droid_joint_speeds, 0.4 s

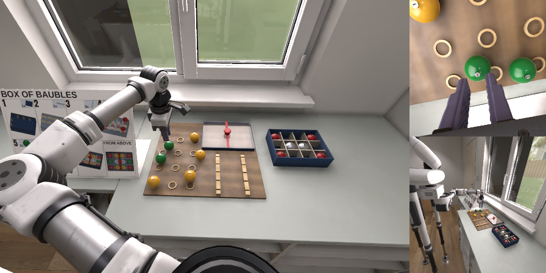R joints -84 96 86 99 83 93 61, 671 290 85, 0 0 -100, -97 -24 0, 20. Torso joints 546. Base. Head 16 45. Camera 248 22 560, 68 19 -71, 28 -96 0

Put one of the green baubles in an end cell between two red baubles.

[0.00, -0.02, 0.02, 0.00, 0.02, -0.02, 0.00, 0.86, 0.000, 0.000, 0.000, 0.000, 0.00, 0.00]
